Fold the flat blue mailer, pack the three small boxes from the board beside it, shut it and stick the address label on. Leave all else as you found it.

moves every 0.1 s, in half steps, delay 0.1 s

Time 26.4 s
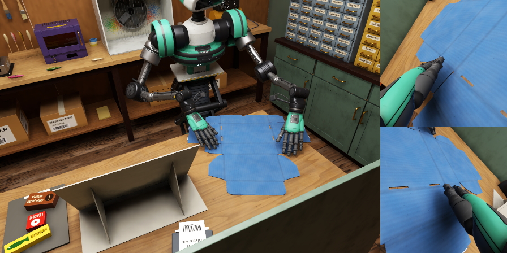C535 R502695503501600499557499418031t555604574i527644596m504654600r483645598l460621587e420665571 L597695488502600506534493594029t556396574i527358599m504346602r482355597l460379588e593654589

Rm500497503 L499500528501498499500
Rm500497504 L499500537501496499500m500501501
L501502541501494499500i500498497
Rm500497504 L501502541500492500500
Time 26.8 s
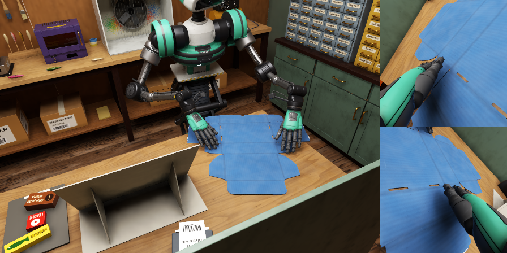C535 R502695502501600499557499418030t555604574i527644596m504654601r483645598l460621587e420665571 L597695493503600506533493594029t556396574i526359600m504346601r482355597l460379588e595657593

L499502542501492501500i501497496
Rm500496504 L499502542503494500500
L496502542503494500500i501497495m500502502
Rm500496504 L495502541501492499500
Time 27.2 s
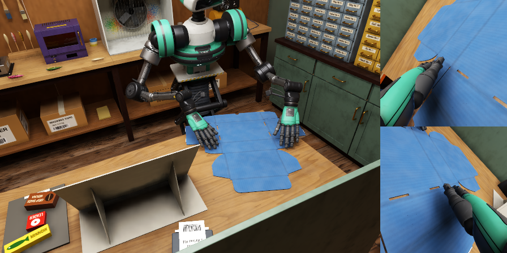C535 R502695502501600499557499418030t555604574i527644596m505654601r483645598l460621587e420665571 L597695503503600506528493596030t556396574i527358599m504345600r482355597l460379588e597663604

L494500542503492500500i500497495m500502503
Rm499496505 L494500542503494500500i500499498m501503503
L492502541501494501500i500500499m501503504
L491502539500494500500
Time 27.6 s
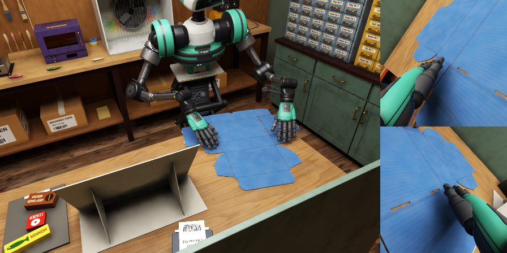C535 R502695502501600499557499418030t555604574i527644596m505653602r483645598l460621587e420665571 L596695511502600507524493597030t556396574i527358599m504345600r482355597l460379588e597666611

L489502541503492500500i500498497
L488502542503492500500e492514535
L487502541503494500500i500497496
L485502539503494500500i500497495
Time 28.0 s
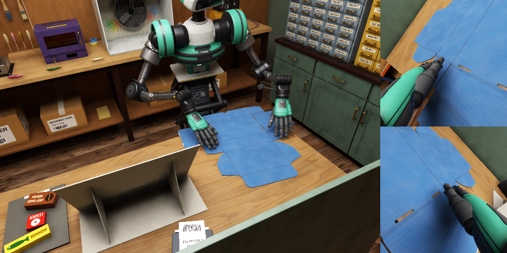C535 R502695502501600499557499418030t555604574i527644596m504653602r483645598l460622587e420665571 L593695520502600506518494598029t556396574i526359600m504346601r482355597l460379588e596669622

L485502539503494500500
L487502538503494500500
Rm501496504 L491502525
hold
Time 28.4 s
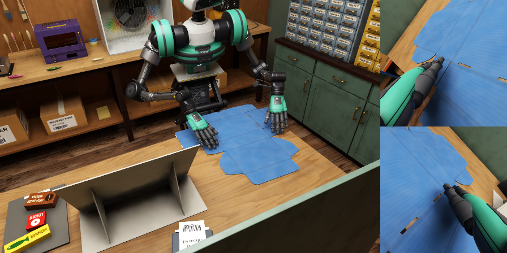C535 R502695502501600499557499418030t555604574i527644596m504653602r483645598l460622587e420665571 L590695527502600506514494599029t556396574i526359600m504346601r482355597l460379588e596670627

hold
hold
R500480500504498501500 L510492490496504501500m500503503
R500458503506494503500m500497504 L523484481487510504500
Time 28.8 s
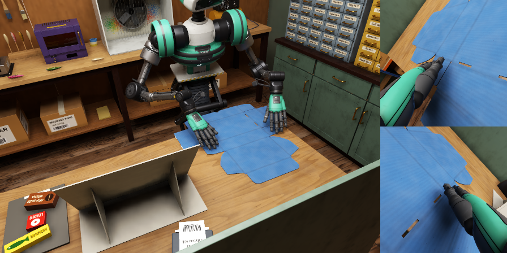C535 R502695502501600499557499418030t555604574i527644596m504653602r483645598l460622587e420665571 L590695528502600507514493599029t556396574i526359600m504346601r482355597l460379588e596670628

R497452528503482503500m500499501 L543486478481518507500m500502502
R492462561501468501500m500502497 L558498485479522507500m500499499
R492470578501460499500m500503497 L567504491479524507500m500498498
R494472581501458499500m500503497 L569506491476526507500
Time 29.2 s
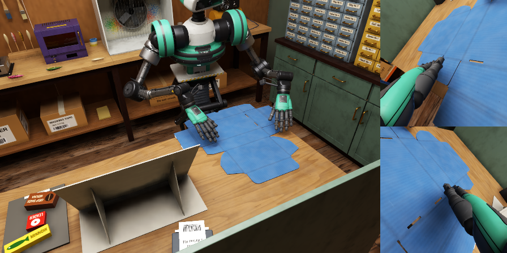C535 R500686511499600501570501428029t555604574i527644596m505651604r483645598l460622587e413660571 L599693524497600493527507596028t556396574i526359600m505348603r482355597l460379588e600668630

R497484578501460499500l500502497 L567512480476526509500
R500498578501460499500e467484523 L561520469479526510500
R504512579501462499500e473488526 L556526457480528511500
R508520581503462500500e477490525 L550530451480528511500
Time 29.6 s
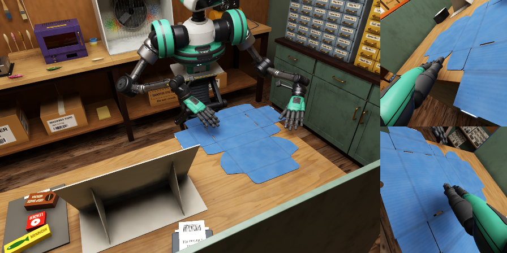C535 R500683525500600500586501448030t555604574i527644596m505654602r483645598l461622587e407657575 L611696520489597480541522588029t556396574i526358600m505347602r482355597l460379588e602666627

R513524577501464499500 L545530448480526511500
R513524571501466499500 L541530450481524510500
R508518548501476499500 L526522467489518505500
hold
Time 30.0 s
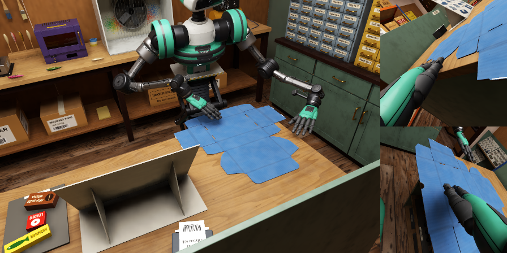C535 R502689542500600501597501475030t555604574i527644596m505654602r483645598l461622587e403655580 L621702508475592469555540573029t556396574i526358600m505347602r482355597l460379588e604658606

hold
hold
L501500501
R500500500
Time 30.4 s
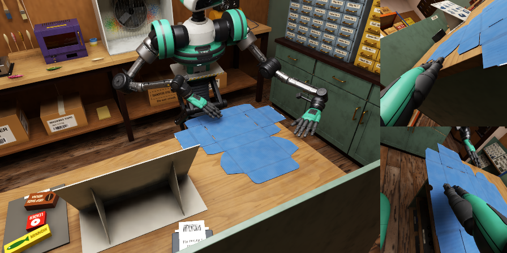C535 R502689543500600501597500477030t555604574i527644596m505654602r483645598l461622587e403655580 L622702508475592469557540572029t556396574i526358600m505347602r482355597l460379588e604658605

R496512507
R488528514499500501500
R488530514
R496522507
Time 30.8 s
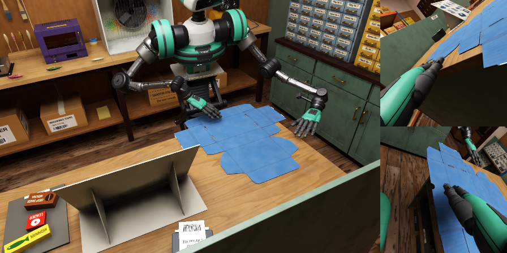C535 R501692545499600501597501476030t555604574i527644596m505654602r483645598l461622587e401654581 L622703507475592469557540572029t556396574i526358600m505347602r482355597l460379588e604658605

R499518501
R500518500
R500518500500500500500
R500520500m500497503r500497503
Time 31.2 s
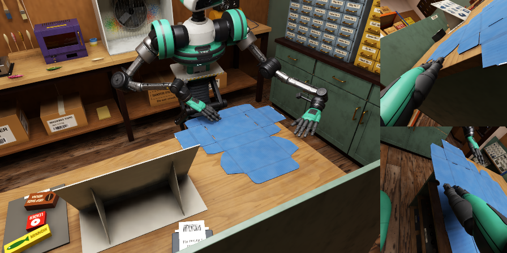C535 R501696545501600500597499477031t555604574i527644596m505656599r483646597l461622587e400654584 L622702508475592469557540572029t556396574i526358600m505347602r482355597l460379588e604658605

R499516499m500496504r500497503
Rm500496505r500498502
Rr499499500
Rm499497504
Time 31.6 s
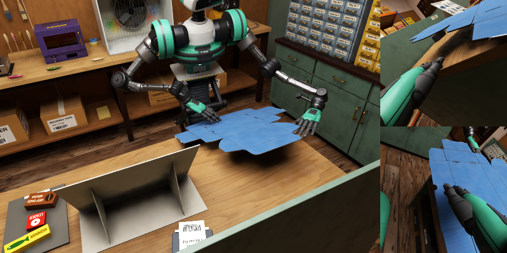C535 R501698545501600499597498477030t555604574i527644596m505654601r483646597l461622586e400654584 L622703508475592469557540572029t556396574i526358600m505347602r482355597l460379588e604658605

hold
Rm499496504
Rr499500501
Rm500496505 L485498487499502501500
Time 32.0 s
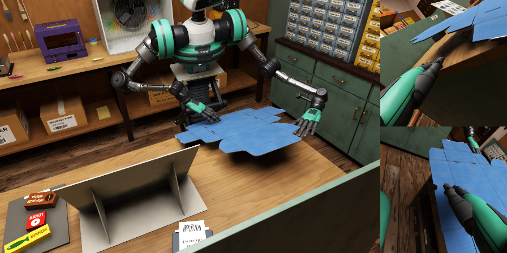C535 R501698545502600499597498477031t555604574i527644596m504654601r482646596l461622586e400654584 L622702508475592469557540572029t556396574i526358600m505347602r482355597l460379588e604658605

R497504500r499498502 L464498471496506501500
Rr499498502 L450498462496508501500
Rm500496504r499497503l499501499 L448498464496508501500
Rm499497504 L448496467499508501500
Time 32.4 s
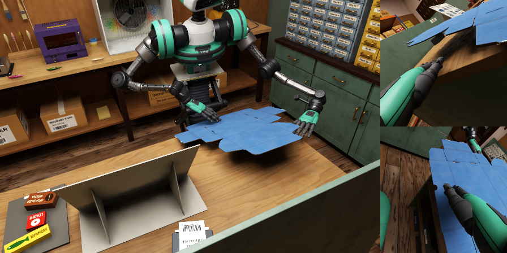C535 R501698545502600499597498477030t555604574i527644596m504654601r482646596l461622586e400654584 L614702502473591468559542569029t556396574i526358600m505347602r482355597l460379588e601658600

Rm499496504l500501498 L447498468500508500500
Rl500502497 L445496469500506500500
Rm500495505r500497503l500502498 L447498471500506500500
Rl499502498 L445498469499506501500
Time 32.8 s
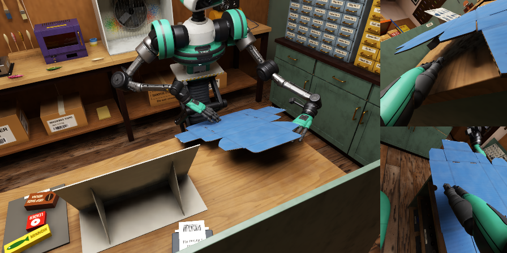C535 R501698545502600499597498477030t555604574i527644596m504654601r482645596l460622586e400654584 L603702495471591470563542566029t556396574i526358600m505347602r482355597l460379588e597657596

Rr500497504 L445498469499506501500
Rl500501499 L445498472500506500500
Rr500497504 L447496471500506500500
L464498480500504500500
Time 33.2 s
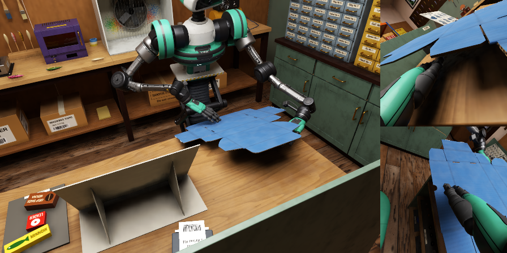C535 R501698545502600499597498477030t555604574i527644596m504653602r482645597l460624584e400654584 L592701489469590471565543562029t556396574i526358600m505347602r482355597l460379588e593656591

L483500491
hold
hold
R499492496
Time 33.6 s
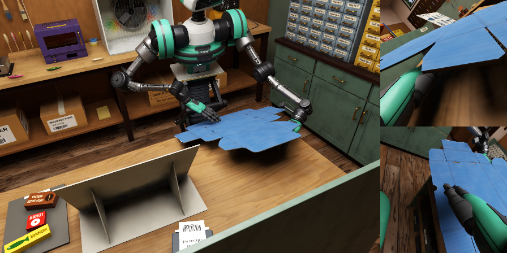C535 R501698545502600499597498477030t555604574i527644596m505653602r483645598l460625583e400654584 L588701487469590471566543562029t556396574i526358600m505347602r482355597l460379588e592656590

R500480492503502503500
R503472489501504501500m499497503
R509472486501506499500m499499501r500501499
R530484474497514491500m500503497r500502497
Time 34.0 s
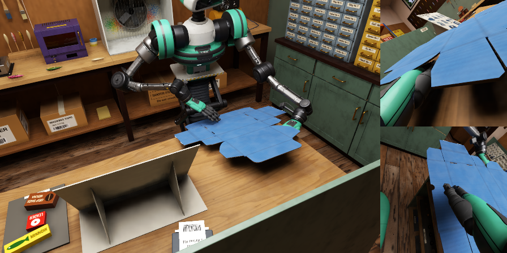C535 R502694544501600500597499475028t555604574i527644596m504649606r482642600l460625583e401654582 L588701487469590471566543562029t556396574i526358600m505347602r482355597l460379588e592656590

R552500456493522484500m500504496
R560512453493524481500
R554518459493522484500r500501499
R537528475495516489500
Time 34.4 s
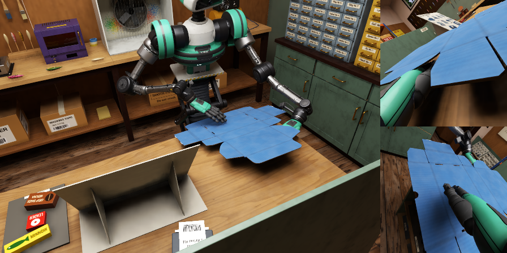C535 R510693536510599497593489464030t555604574i527644596m504653603r482644598l460625583e408661582 L589701487469590471566543562029t556396574i526358600m505347602r482355597l460379588e592656590

R517534489494508491500
R507542496496506496500
R506542497499504499500
R504534499m499497503r500498502
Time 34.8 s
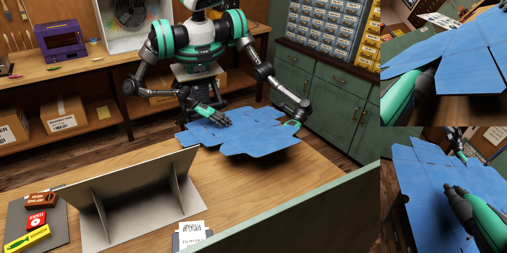C535 R516699532518598491588480457032t555604574i527644596m505657598r483647595l460625583e413666587 L588701488469590471566543562029t556396574i526358600m505347602r482355597l460379588e592656589

Ri500499501m499495506
Rm499495506r500497504
Ri500498503r500496506
R499516501m499494507r500495506
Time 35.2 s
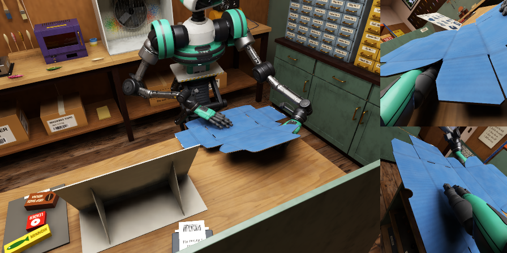C535 R517701532521597489587477457033t555604574i526645595m505658596r482648594l460625583e412666588 L588701487468590471566543562029t556396574i526358600m505347602r482355597l460379588e592656589

R499520501i501497503m499494508r500495506
R499524501507500510500i501499501m499493508r500494506
Ri501498502m499492509r500494507
R496524501i501497504m499491510
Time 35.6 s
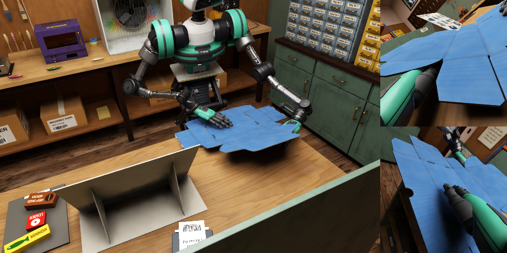C535 R517701532521597489587476457033t555604574i527645595m505657597r482647594l460625583e412666588 L588701488468590471566543561029t556396574i526358600m505347602r482355597l460379588e592656590

R496524501i501496505m499490512
R496526501m499489512r500493508
Ri501496504m499490511
R496526504i501496504m499489512
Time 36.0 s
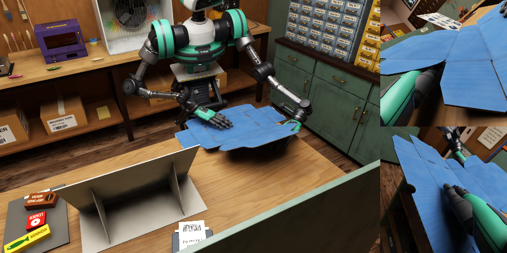C535 R517702532522597488587475457032t555604574i527645595m504656598r482646596l460625583e412666589 L588701488468590471566543561029t556396574i526358600m505347602r482355597l460379588e592656590

Ri501495505m499489512r501493508
Ri501495506
Rm499487513
Rm499487514
R494526503i501494506m500487514r501493507 L499496499500502500500
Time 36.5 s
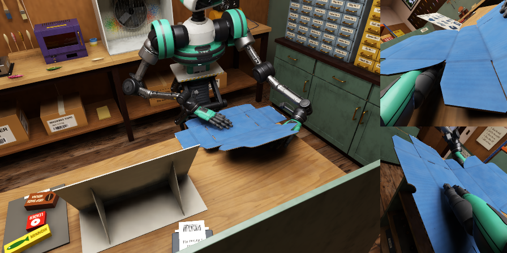C535 R517702532523597488586474457031t555604574i526645596m504656599r482646596l460625583e412666589 L588701488468590471566543561029t556396574i526358600m505347602r482355597l460379588e592656590

R494528503i501494506m500486514 L489486497500508500500
Ri501494506m500485515r501493507 L475472497499514501500
Ri501494507r501492508 L469458505501518507500
R493530504i501494507 L467450518505516511500
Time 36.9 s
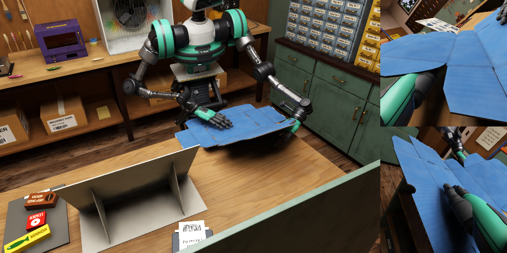C535 R518702532523596487586473457031t555604574i527644596m504655600r482645597l460625583e412666589 L584696488464589473570545555029t555396575i526358600m505347602r482355597l460379588e591655588

Rm499485515 L468444531515512516500
Rm499484516r501493508 L468446545524510516500
L468456559531510515500
L468468570537508512500t503500498
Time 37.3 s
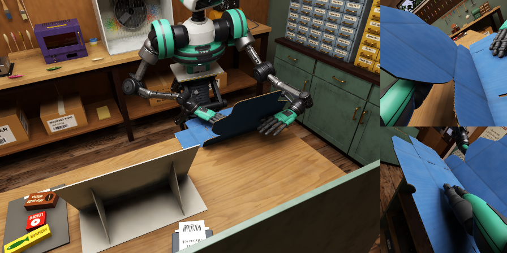C535 R518702532524596487586473457031t555604574i527644597m504655600r482645597l460625583e412666589 L577685497453588489570544556028t553396575i526358600m505347602r482355597l460379588e592657591

L468476576539506512500
Rr502493507 L468478576538504511500t504501498
L470488576538500508500t505501499
L472498574535498505500
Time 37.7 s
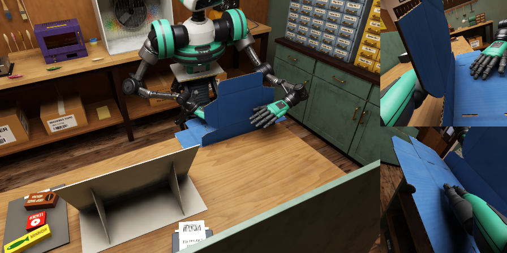C535 R518702532524596487586473457031t555604574i527644597m504655600r482645598l460625583e412666589 L570681514447584514568532566027t553395573i526358600m505347602r482355597l460379587e594663600

Rm499484516 L473508573534496503500t504501500
Rm499483516 L473514567530496502500t504502501
Rm499482516 L475524560523496500500t505503501
L479530553513498496500t505503501
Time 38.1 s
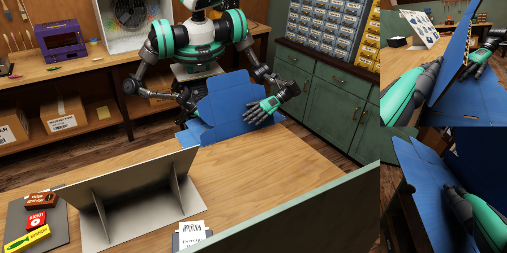C535 R518702532524596487586473457030t555604574i527643597m504655601r482645598l460625583e412666589 L564682528445579528566520573028t556396573i526358600m505347602r482355597l460379587e594667608

Ri501494506 L488536537496504490500t503502501
L498534518485510484500
Rm500482516 L503522506486510488500t502501501i501499498
Lt499500501i500499498
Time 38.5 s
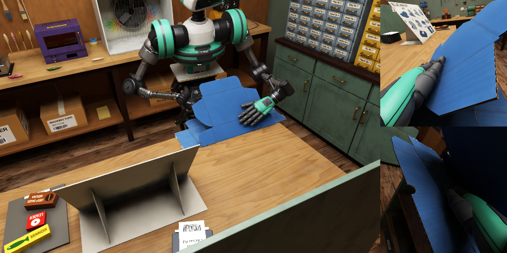C535 R518702532524596487586473457030t555604574i527643597m504654601r482644598l460625583e412666589 L563689535452584526569518570031t560398574i527356597m505347602r482355597l460379587e594670617

Rm500482517 L500506500t497499501i500500499
Ll500497496
Rm499481517 Lt497499501i501500499
Rr501494506 Lt496499501i501503502
Li501501498l499499498
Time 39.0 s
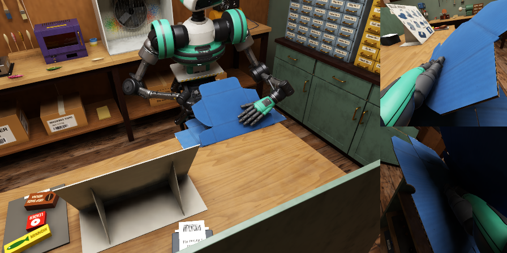C535 R518702532524596487586473457030t555604574i527643597m504654601r482644598l460625583e412666589 L563689535452584526570518570031t558397574i526356597m505347602r482355597l461378586e594670618

Ri501495505
Lt499500500i501502499
Rm499480517 Li501501499l500497497
Li501500501
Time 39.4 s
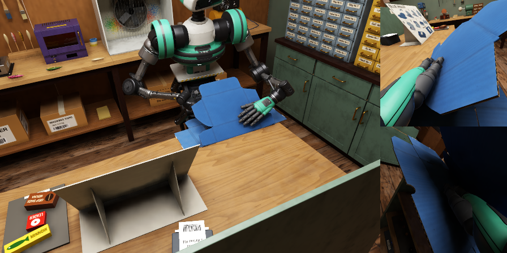C535 R518702532524596487586473457030t555604574i527643597m504654601r482644598l460625583e412666589 L563689535452584526570518569030t555396574i527356594m505346602r482355597l460379587e594670618

Rr502495506 Ll500498498
Rm500480518r502495505 Lt498500501i500501502m500501501l500500499
Li500501502
Lt498500501i500501502l500499499
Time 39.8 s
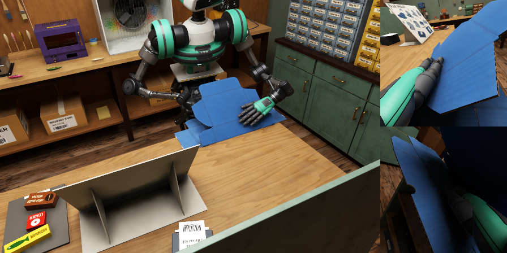C535 R518702532524596487586473457030t555604574i527643597m504654601r482644598l460625583e412666589 L563689535453584526570518569030t555396574i527356594m504346601r482355597l460377586e594670618

Lt498500501i500502503l499499498
Ri501495506m499479519 Lt498500501m500501501
Li500502503
Rr501495506 Ll501500500
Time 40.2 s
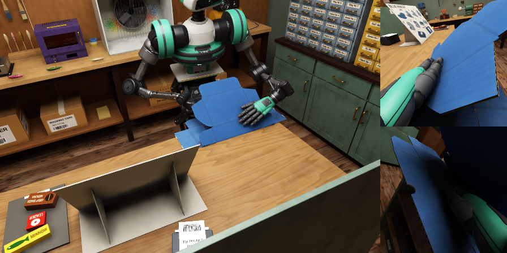C535 R518702532524596487586473457030t555604574i527643597m504654601r483644598l460625583e412666589 L563689535453584526570518569030t553396574i527356595m504346602r482355597l460377585e594670618

Ri501495505m499478519 L500504497i500501502m500501501l500500501
Ri501496505 Li500502503
Li499503504
Ri501496504 Ll500499499
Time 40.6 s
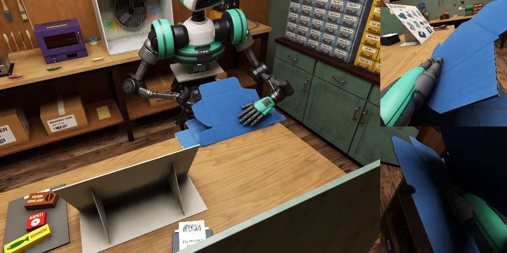C535 R518702532524596487586473457030t555604574i527644597m504654601r482645598l460625583e412666589 L563689535452584526570518569030t553396574i527355595m504347602r482355597l460377585e594670618

Ri500492508r501495505
Ri500492508m500478519 Lm500501501
Ri501497503m500478519
Rr502497503
Ri501498501 Lm500501501
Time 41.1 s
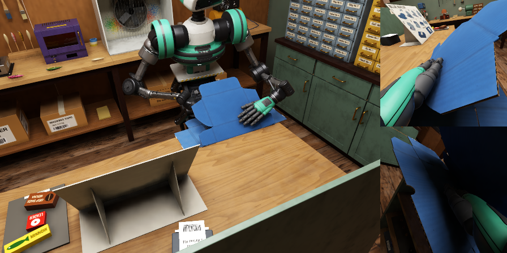C535 R518702532524596487586473457029t555604574i526642599m504653602r482644599l460625583e412666589 L563689535452584526570518569030t553396575i527356596m504347602r482355597l460376584e594670618

Ri501497501m500479518 Lt500500501
Ri501497501r501498503 Li500503504
Rm500478518 Lt501500500m500501502
Ri501495503r501497503 Lt503501500i499504504
Ri501497502r501496504 Li499506506m500501501
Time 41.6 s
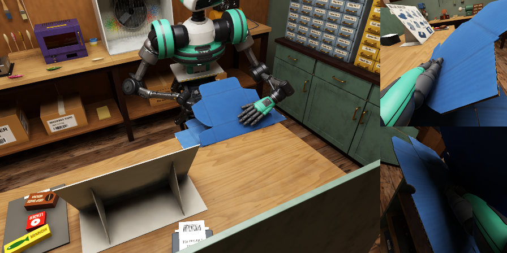C535 R518702532524596487586473457030t555604574i527643596m504654601r482645598l460625583e412666589 L563689535452584525570518569029t554396575i527356596m504347602r482355597l460376584e594670618

Ri501497503 Lt503501500i499506505m499500500
Rr501497503 L499502499504500499500t503501499i499504503
Ri500498503m500477520 L496492493514496506500t503501499
Ri500497504m500476520 L496480484522492512500t501501500i499503503m501500500
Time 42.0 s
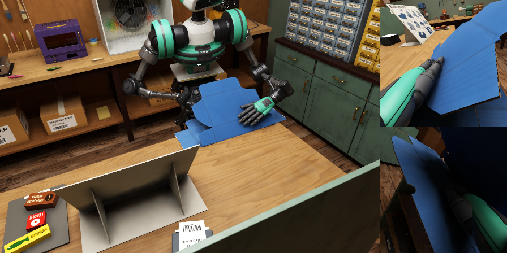C535 R518702532524596487586473457030t555604574i527643596m504654600r482645597l460625583e412666589 L563689535452583526569518570030t557397574i527357596m504347602r482355597l460376584e593670617

L505474470514494512500t499499500i499502502
Ri500496505 L513474459500498506500t498499500
Ri500495505m500475521 L519478451490502501500t499500500i500499500
Ri500496505r501496504 L521482449483504500500t498499501i501497498
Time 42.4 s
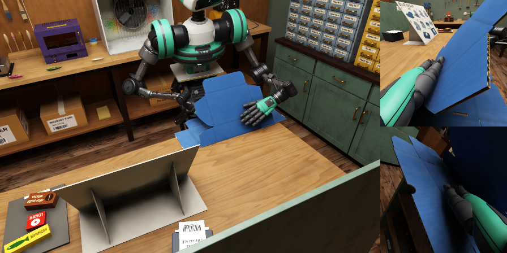C535 R518702532524596487586473457030t555604574i527643596m504654601r482645597l460625583e412666589 L563684530445578530565517574028t557396574i526360599m505347602r482355597l460376584e593668611

L524492447477506500500i501498499
L525500445475504500500i500499499
Ri499496505m500475521r501496505 L526504444473504498500t499500501
L526506447473504498500
